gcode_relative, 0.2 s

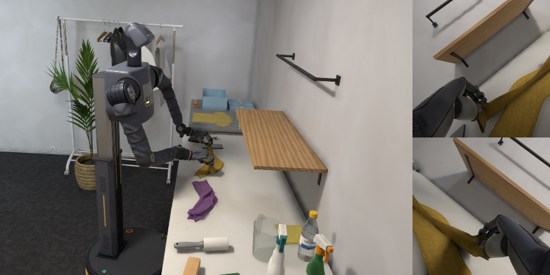R 438 156 172, 56 22 -80, 74 29 60, 0, tips 16 51 120, 21 60 126, 3 54 124, -13 52 122, -27 54 110. L 386 449 175, 60 -1 -80, -80 2 -60, 0, tips 14 -48 121, 22 -58 126, 3 -56 125, -13 -51 122, -27 -53 109. Base. Camera 683 -1699 1042, -14 93 -35, 98 17 6

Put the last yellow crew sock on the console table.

T1 G91 G1 X-10.1 Y-2.1 Z-7.4 A0.3 B-0.5 C0.1 S0.0
T2 G91 G1 X-10.2 Y-1.4 Z-7.3 A0.2 B-0.3 C0.0 S0.0
